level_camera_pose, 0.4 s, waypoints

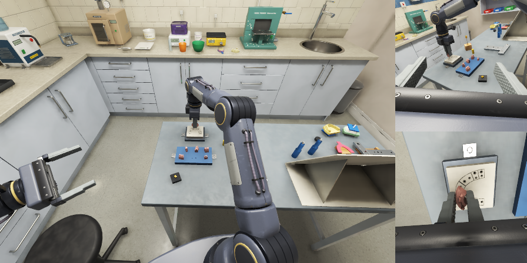R -12 580 640, -1 100 0, -4 0 -100, 17. L -321 395 260, 79 7 61, 57 29 -77, 110. Base. Camera 643, 0 70 71, 100 0 0
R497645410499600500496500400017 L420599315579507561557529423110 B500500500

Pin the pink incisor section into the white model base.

R497647410499600500496500400000
